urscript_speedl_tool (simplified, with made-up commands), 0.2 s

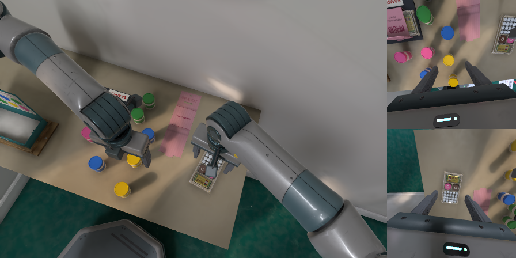R 92 668 204, 0 100 0, -88 0 47, 88. L -143 665 210, 0 100 0, 96 0 -29, 88. Base. Camera 1566, 5 91 42, 100 -6 0

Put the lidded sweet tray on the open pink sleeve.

right: speedl(in_tool([0.000, -0.003, 0.060, 0.00, 0.00, 0.00]), a=5)
right: rq_move(80)
left: speedl(in_tool([0.000, 0.000, 0.000, 0.00, 0.00, 0.00]), a=5)
left: rq_move(80)
set_base([0.000, 0.000, 0.00])
